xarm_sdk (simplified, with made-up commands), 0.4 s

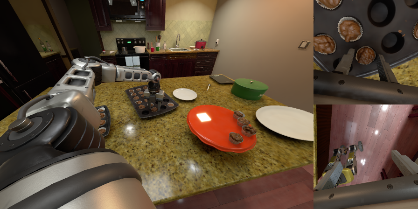R 300 -355 396, 0 0 -100, 0 -100 0, 110. L 430 477 36, 0 0 -100, 58 -82 0, 50. Base. Head 49 35. Camera 98 67 441, 53 62 -58, 76 -65 0
right.set_servo_cartesian([299.9, -355.4, 396.2, 180.0, 0.0, 0.0])
right.set_gripper_position(850)
left.set_servo_cartesian([430.4, 476.9, 35.9, -180.0, -0.1, 35.4])
left.set_gripper_position(388)
base.move(0.0, 0.0, 0.0)
head.move(49.3, 35.5)

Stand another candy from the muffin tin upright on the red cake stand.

right.set_servo_cartesian([299.5, -355.6, 396.3, 180.0, 0.0, 0.0])
left.set_servo_cartesian([430.4, 476.8, 34.0, -179.9, -0.1, 35.9])
left.set_gripper_position(332)
base.move(-0.3, 0.0, 0.0)
